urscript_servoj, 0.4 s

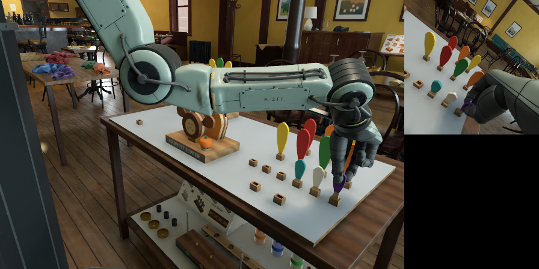R joints 7 22 73 29 -71 -53, 687 29 96, 1 0 -100, 74 67 0, 1, tips 20 44 148, 31 63 150, 8 65 149, -13 49 74. Torso joints 698. Base. Camera 370 -538 420, -2 93 -38, 100 2 1
servoj([0.1288, 0.3870, 1.2792, 0.5047, -1.2467, -0.9253])
rq_move(253)
set_thumb([0.020, 0.044, 0.148])
set_index([0.031, 0.063, 0.150])
set_middle([0.008, 0.065, 0.149])
set_ring([-0.013, 0.049, 0.074])
set_torso([0.698])
set_base([0.000, 0.000, 0.0000])

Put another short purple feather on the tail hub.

servoj([0.1014, 0.3922, 1.4882, 0.4727, -1.4321, -0.7913])
rq_move(255)
set_thumb([0.022, 0.062, 0.141])
set_index([0.029, 0.054, 0.147])
set_middle([0.007, 0.057, 0.145])
set_ring([-0.013, 0.049, 0.070])
set_base([0.000, 0.000, -0.0004])
